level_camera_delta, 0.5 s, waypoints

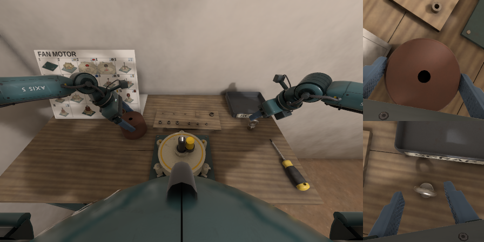R 319 399 382, -13 91 38, 94 -1 34, 56. L -214 421 379, 41 91 10, 29 -2 -96, 99. Base. Head 0 49. Camera 490, 0 75 66, 100 0 0

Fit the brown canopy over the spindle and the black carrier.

R500500500500501501500 L522444486501501500490 B500500500
